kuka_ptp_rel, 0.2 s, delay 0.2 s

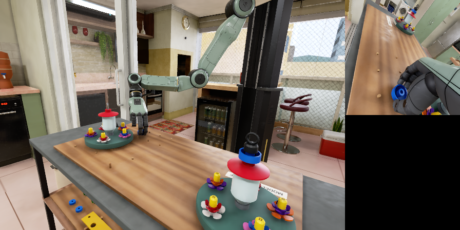R joints 12 23 69 37 -97 -96, 594 7 41, 0 0 -100, 6 100 0, 37, tips 20 27 148, 31 83 150, 8 84 150, -13 49 74. Torso joints 816. Base. Camera 725 826 345, -33 -91 -26, -94 33 3

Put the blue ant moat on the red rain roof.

PTP_REL {A1 -0.14, A2 0.20, A3 6.51, A4 0.37, A5 -1.36, A6 9.22}
GRIP(22.2)
SET_ring({ring_x 0.0, ring_y 0.1, ring_z -1.7})
